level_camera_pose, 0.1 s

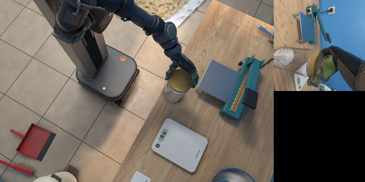R 187 782 269, -12 77 -63, 98 0 -19, 83, tips 16 -7 111, 25 106 107, 7 103 114, -11 96 111, -29 94 93. Camera 981, 1 96 27, 100 -1 0
R547695317488577437598500481083t500500500i500500500m500500500r500500500l500500500

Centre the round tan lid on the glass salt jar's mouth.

R546696317488577437598500481080t500510501i500489505m500498500
